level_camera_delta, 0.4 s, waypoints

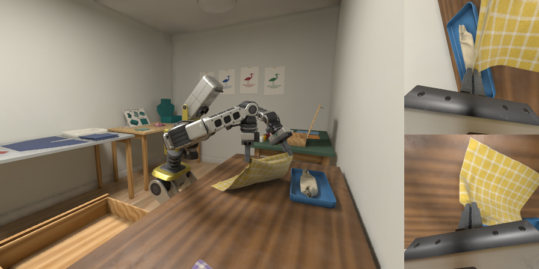R 191 243 822, 2 100 4, 24 -5 97, 3. L 431 260 971, 32 79 -52, -42 61 68, 2. Base. Camera 1203, 0 17 99, 100 0 0

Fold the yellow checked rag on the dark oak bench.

R494508490499499501501 L485506508499494499498
